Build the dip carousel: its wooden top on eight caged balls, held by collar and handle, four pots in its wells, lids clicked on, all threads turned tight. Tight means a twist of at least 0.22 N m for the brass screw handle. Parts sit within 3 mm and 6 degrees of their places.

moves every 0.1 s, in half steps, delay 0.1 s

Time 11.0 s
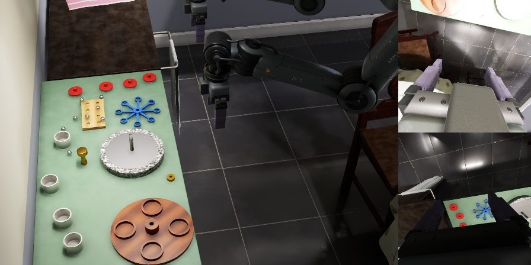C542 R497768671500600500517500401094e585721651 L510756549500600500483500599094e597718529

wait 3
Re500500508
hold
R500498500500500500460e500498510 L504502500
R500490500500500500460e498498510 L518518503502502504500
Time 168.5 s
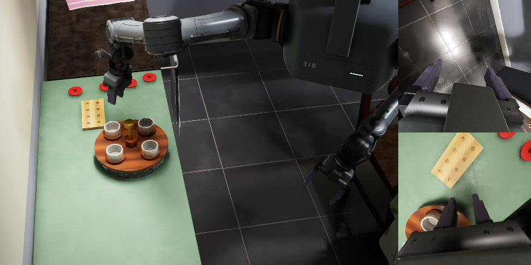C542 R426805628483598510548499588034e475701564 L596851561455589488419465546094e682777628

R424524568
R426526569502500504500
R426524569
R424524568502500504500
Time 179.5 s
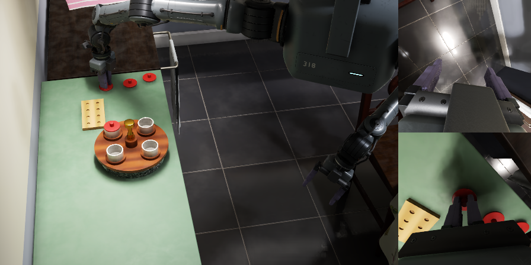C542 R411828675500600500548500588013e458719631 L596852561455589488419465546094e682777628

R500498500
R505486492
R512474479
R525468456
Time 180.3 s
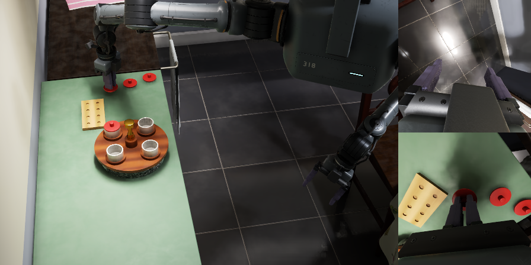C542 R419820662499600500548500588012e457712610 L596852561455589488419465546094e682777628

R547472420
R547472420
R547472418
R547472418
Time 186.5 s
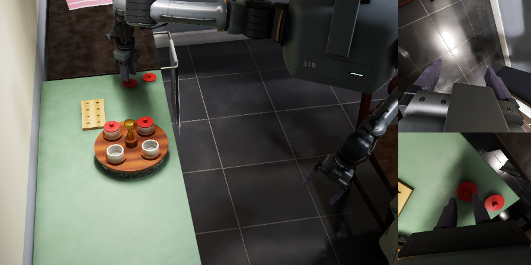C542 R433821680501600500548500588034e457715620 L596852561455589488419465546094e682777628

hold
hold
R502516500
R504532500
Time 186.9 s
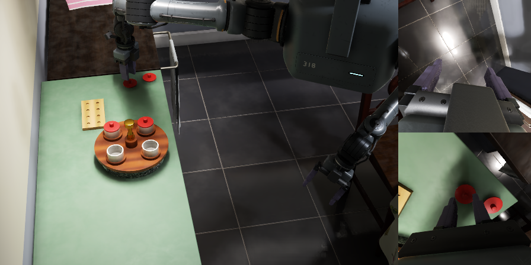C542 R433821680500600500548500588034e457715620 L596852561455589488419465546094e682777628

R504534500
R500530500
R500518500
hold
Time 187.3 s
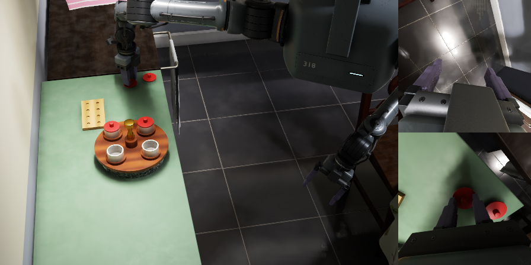C542 R433828680500600500548500588034e457716624 L596852561455589488419465546094e682777628

hold
R498500500500500500466
hold
hold
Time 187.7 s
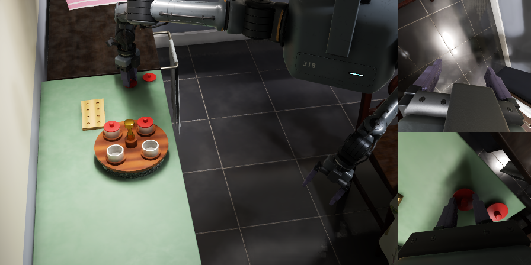C542 R433828680500600500548500588034e457716624 L596852561455589488419465546094e682777628

hold
hold
hold
hold
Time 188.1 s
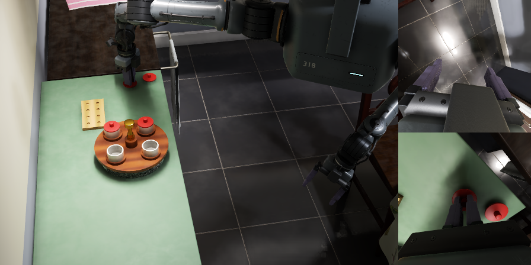C542 R433828680500600500548500588013e457716624 L596852561455589488419465546094e682777628

hold
R500496500
R500478498
R503462490
R508452463
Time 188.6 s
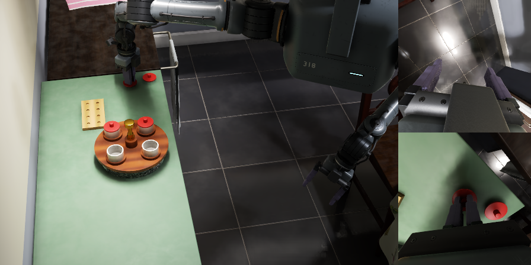C542 R434825679500600500548500588013e457715620 L596852561455589488419465546094e682777628

R515450435
R521456418
R524464410
R522468408
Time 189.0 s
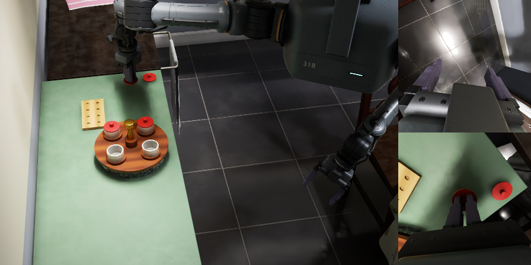C542 R437815665500600500548500588013e458709601 L596852561455589488419465546094e682777628

R522470408
R524470408
R524470406
R522470406
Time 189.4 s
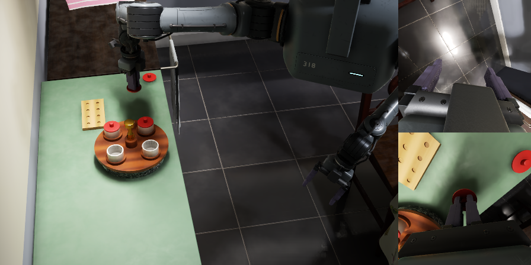C542 R443808644500600500548500588013e465702580 L596852561455589488419465546094e682777628

R522470408
R522472408
R524472408
R524470408
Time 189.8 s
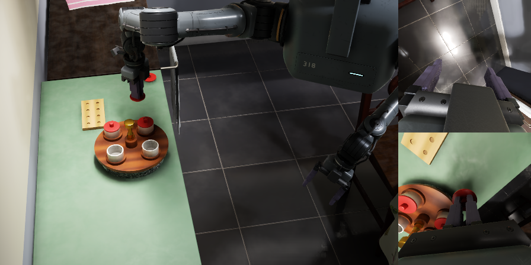C542 R447802626500600500548500588013e474697567 L596852561455589488419465546094e682777628

R522470408
R522470406
R524470406
R524470406
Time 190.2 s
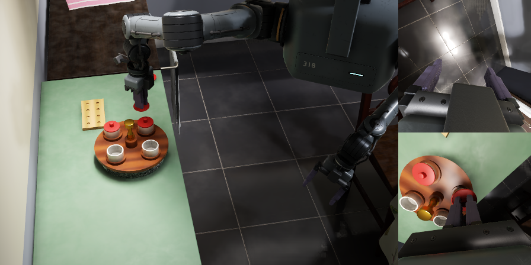C542 R452795605500600500548500588013e490690552 L596852561455589488419465546094e682777628

R522472406
R522482408
R521498414
R515534437
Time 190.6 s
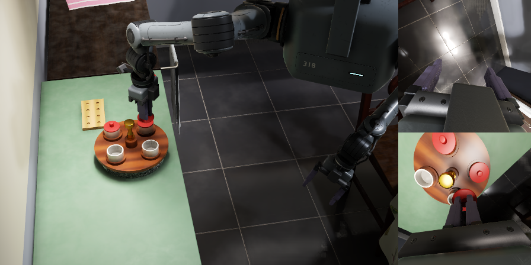C542 R458789584500600500548500588013e508685543 L596852561455589488419465546094e682777628

R508568465
R503568486
R500550496
R500528500
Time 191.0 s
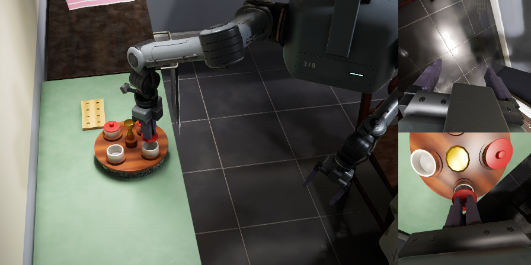C542 R460801574500600500548500588013e512692538 L596852561455589488419465546094e682777628

hold
hold
hold
R500506500
R498512500
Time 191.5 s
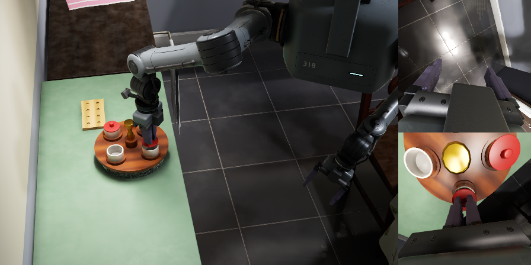C542 R460804574500600500548500588013e510695538 L596852561455589488419465546094e682777628

R498514500
R500516498
R502516498
R500516500e494506501
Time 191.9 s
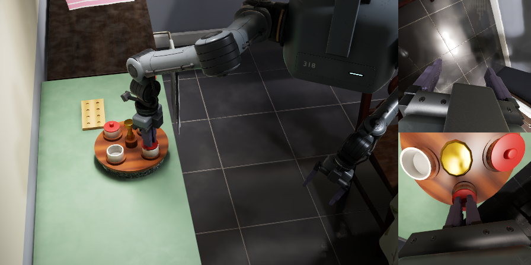C542 R460807574500600500548500588013e509697538 L596852561455589488419465546094e682777628

R500516500e494504501
R502516502
hold
R504512502
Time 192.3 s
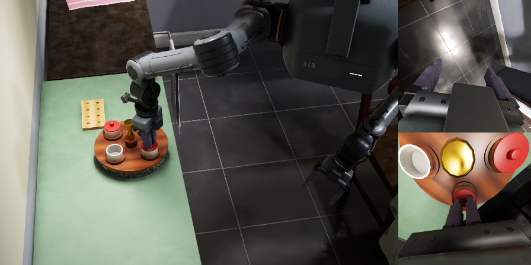C542 R459808574500600500549500587013e509697538 L595852561455588488419465546094e682777628

R504506502
R504500502
R504498502
hold
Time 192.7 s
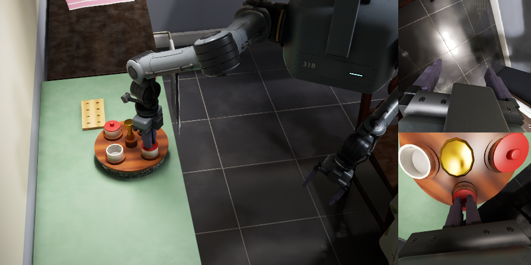C542 R460808574500600500548500588013e509697538 L595852561455589488419465546094e682777628

hold
hold
hold
R500500500500500500522
hold
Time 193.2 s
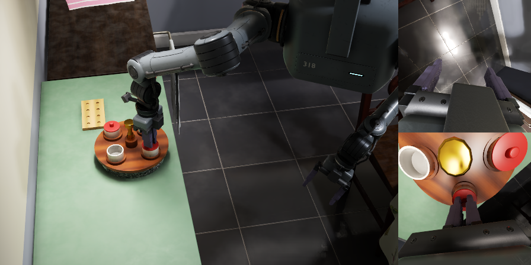C542 R460808574500600500548500588013e509697538 L596851561455589488419465546094e682777628

hold
hold
hold
hold
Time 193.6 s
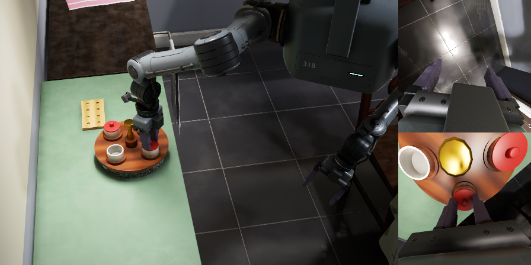C542 R460808574500600500548500588035e509697538 L596852561455589488419465546094e682777628

R500496500
R500478500
R497460506
R496452534
R495456564
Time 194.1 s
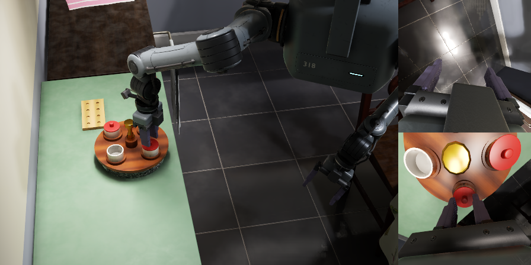C542 R460802576500600500548500588035e510692539 L596851561455589488419465546094e682777628

R493480588
R491504600
R493516604
R493520602
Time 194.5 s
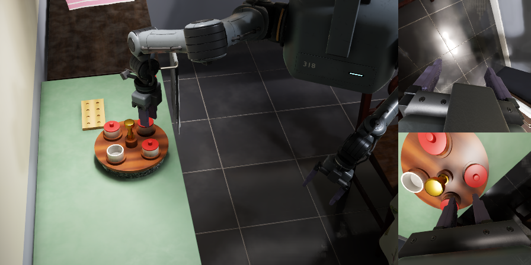C542 R458798593500600500548500588035e500692544 L596852561455589488419465546094e682777628

R493522602
R491522602
R491522602
R493520602
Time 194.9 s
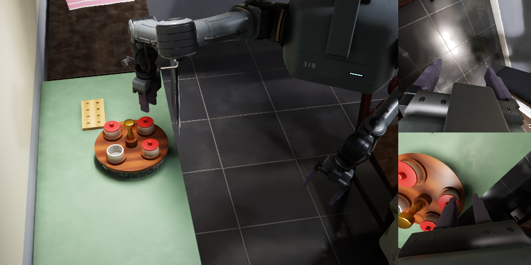C542 R456803615500600500548500588035e482698557 L596851561455589488419465546094e682777628

R493520602
R493522602
R493522602
R493520602
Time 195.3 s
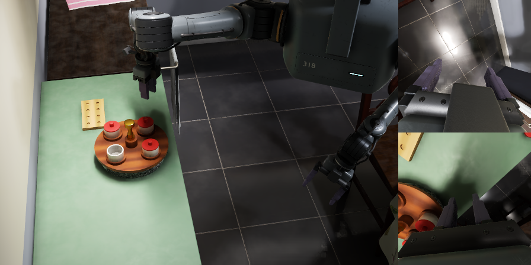C542 R455808638500600499548500588035e467704575 L596852561455589488419465546094e682777628

R491520602
R491522602
R493522602
R493522600
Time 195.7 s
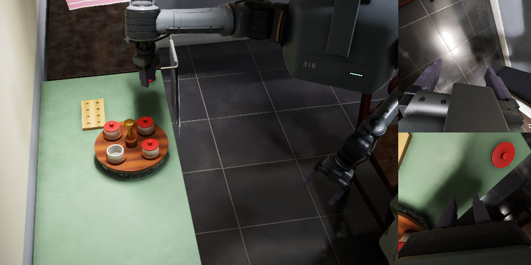C542 R453813661501600499548500588035e459710596 L596851561455589488419465546094e682777628

R494522598
R492522592
R495524570
R495524544
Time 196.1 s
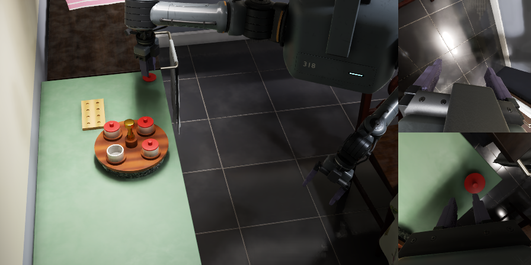C542 R451818683501600499548500588035e457715618 L596852561455589488419465546094e682777628

R498514518
R500504504
hold
hold
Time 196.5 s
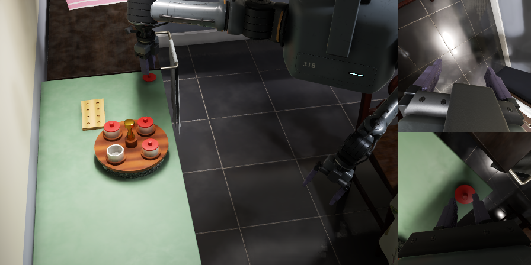C542 R451821689500600500548500588035e457717625 L596852561455589488419465546094e682777628

R502516500
R504530500
R504534500
R500530500
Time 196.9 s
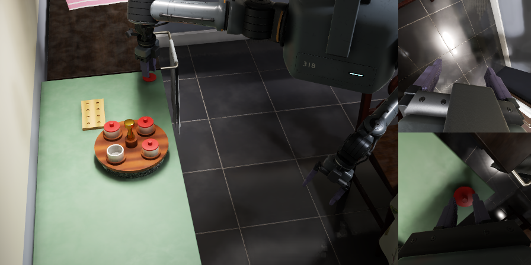C542 R451825689500600500548500588035e457717626 L596852561455589488419465546094e682777628

R498518500
R500504500
hold
R500500500500500500466
hold
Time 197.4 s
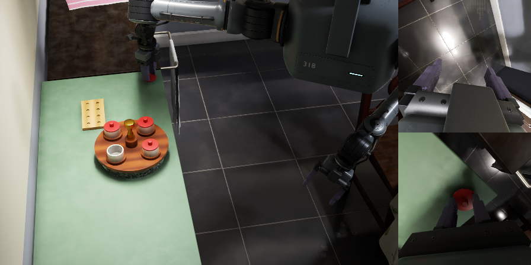C542 R451828689500600500548500588035e458718628 L596852561455589488419465546094e682777628

hold
hold
hold
hold
hold
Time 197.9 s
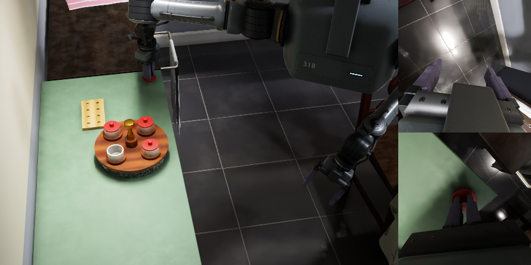C542 R451828689500600500548500588013e458718628 L596852561455589488419465546094e682777628

hold
R500496500
R499482494
R494466481
R485460454
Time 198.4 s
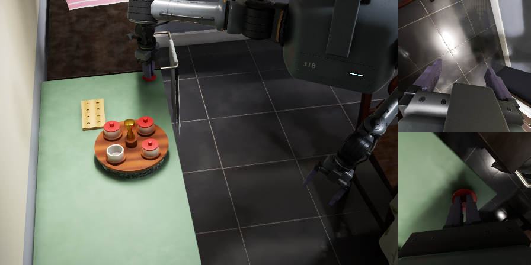C542 R451827688500600500548500588012e457717627 L596852561455589488419465546094e682777628

R478462427500500500500
R475468413
R473472409
R473474409
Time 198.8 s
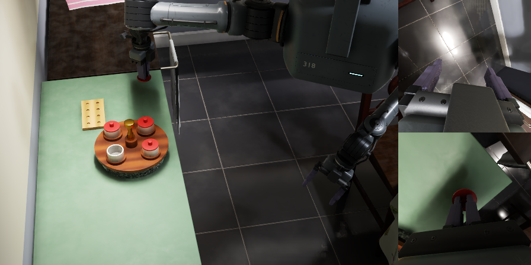C542 R447818674500600500548500588012e457713611 L595852561455589488419465546094e682777628

R471474408
R471476408
R472476407
R472476407
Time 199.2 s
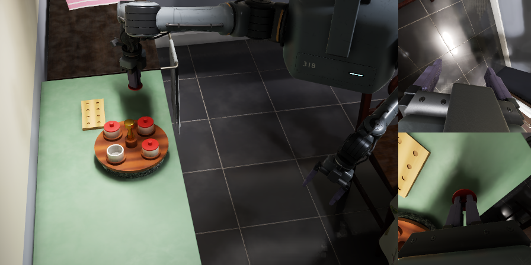C542 R441812654500600500548500588012e460707592 L596852561455589488419465546094e682777628

R474476407
R474476407
R471474408
R469474408
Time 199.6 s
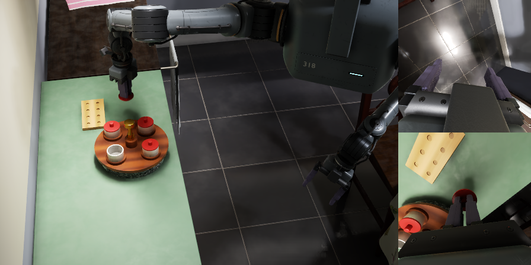C542 R435807633500600500548500587012e467701577 L596852561455589488419465546094e682777628

R470476406
R472476407
R474474407
R473474409
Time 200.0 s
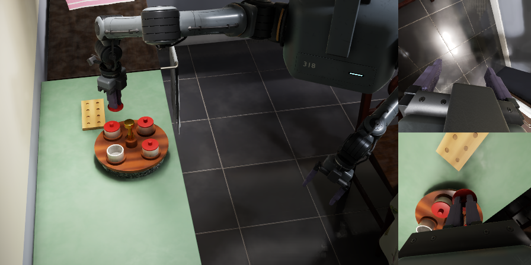C542 R428801612500600500548500588012e475695567 L596852561455589488419465546094e682777628

R476476407
R488476406
R504476406
R526480406
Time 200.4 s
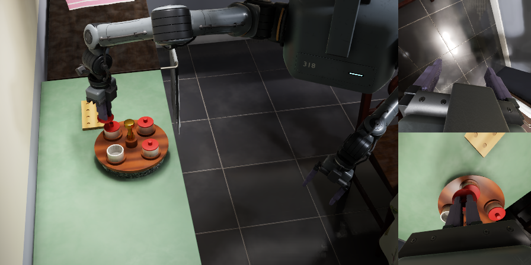C542 R424796591500600500548500588012e482691560 L595852561455589488419465546094e682777628

R539488414
R538516430
R530544449
R517554472
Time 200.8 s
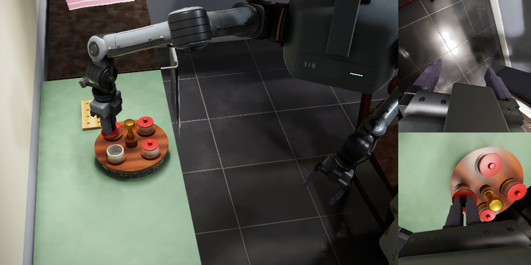C542 R432796571500600500548500588012e494690549 L596852561455589488419465546094e682777628

R505546490
R500526500
hold
R500502500
